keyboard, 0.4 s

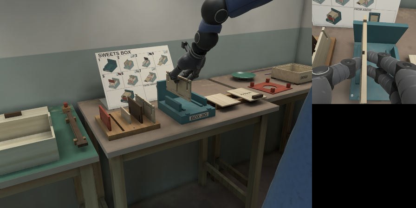R 92 287 1043, -28 71 65, 91 -2 42, 2, tips 0 -13 176, 15 11 177, -15 11 178. Base. Camera 467, -1 35 94, 100 4 0

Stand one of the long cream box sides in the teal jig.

> d69 f17 w38 x1
